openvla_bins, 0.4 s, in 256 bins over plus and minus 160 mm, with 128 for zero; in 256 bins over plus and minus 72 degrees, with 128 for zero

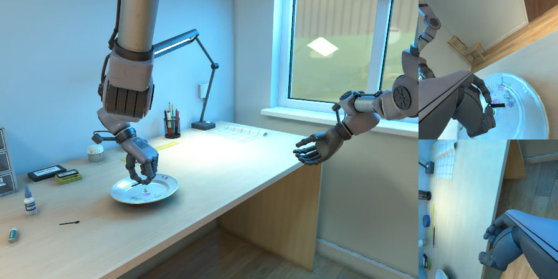R 305 32 1030, -97 22 -7, 9 64 76, 27, tips 15 26 124, 22 68 126, 5 68 125, -13 68 122, -33 69 110. L -197 132 901, 2 96 29, -90 -11 42, 0, tips 15 -34 109, 21 -54 110, 5 -43 68, -12 -41 61, -27 -39 55. Base. Camera 430, -2 -96 -29

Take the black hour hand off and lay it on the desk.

128 128 128 128 128 128 72 128 128 128 128 128 128 128 128 128 128 128 128 128 128 128 85 139 78 128 128 128 1 128 128 128 128 128 128 128 128 128 128 128 128 128 128 128 128 128 128
